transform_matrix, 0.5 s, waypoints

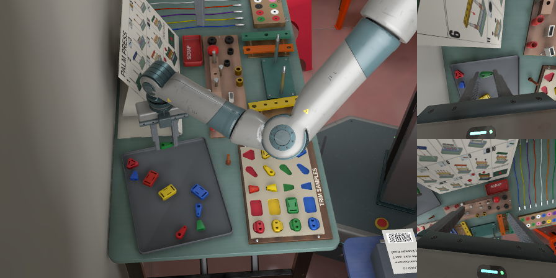R 597 85 977, 0 0 -100, 0 -100 0, 128. L 598 458 789, 0 0 -100, -84 -54 0, 39. Camera 170 1288 2029, 21 -57 -80, -95 -32 -2
right matrix: 1.000 -0.001 -0.003 0.597 -0.001 -1.000 -0.002 0.085 -0.003 0.002 -1.000 0.977; gripper: 0.128
left matrix: 0.542 -0.840 0.003 0.598 -0.840 -0.542 0.000 0.458 0.001 -0.002 -1.000 0.789; gripper: 0.039

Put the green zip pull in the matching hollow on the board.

right matrix: 1.000 -0.001 -0.002 0.596 -0.001 -1.000 -0.001 0.085 -0.002 0.001 -1.000 0.977
left matrix: 0.006 -1.000 0.003 0.430 -1.000 -0.006 -0.004 0.431 0.004 -0.003 -1.000 0.794; gripper: 0.035
